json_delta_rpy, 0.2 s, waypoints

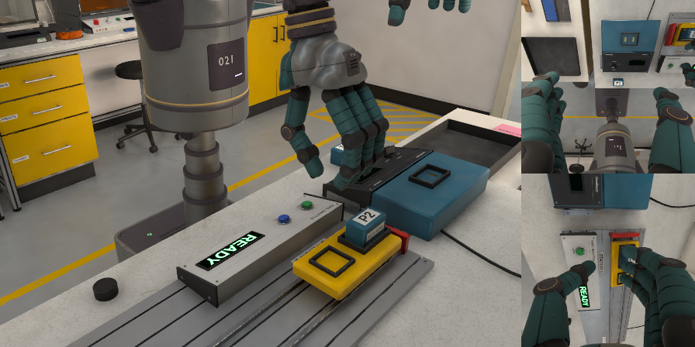R 797 -313 164, 26 0 -97, 97 1 26, 56, tips 0 -43 231, 37 41 235, 0 41 235, -37 41 235. L 751 55 397, -1 0 -100, 0 -100 0, 202, tips 0 120 232, 37 -117 234, 0 -117 234, -37 -117 234. Camera 1235 -946 558, -62 63 -47, 72 70 -1

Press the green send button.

{"right": {"position": {"x": -30.9, "y": 8.1, "z": -22.6}, "rotation": {"roll": 0.2, "pitch": -4.1, "yaw": -0.5}, "thumb": {"thumb_x": 0.0, "thumb_y": -0.2, "thumb_z": -0.1}, "index": {"index_x": 0.0, "index_y": 0.0, "index_z": -0.1}, "middle": {"middle_x": 0.0, "middle_y": -0.5, "middle_z": -0.1}, "ring": {"ring_x": 0.0, "ring_y": 0.0, "ring_z": -0.1}}, "left": {"position": {"x": -0.3, "y": 0.1, "z": 0.1}, "rotation": {"roll": -0.1, "pitch": -0.3, "yaw": 0.0}}}
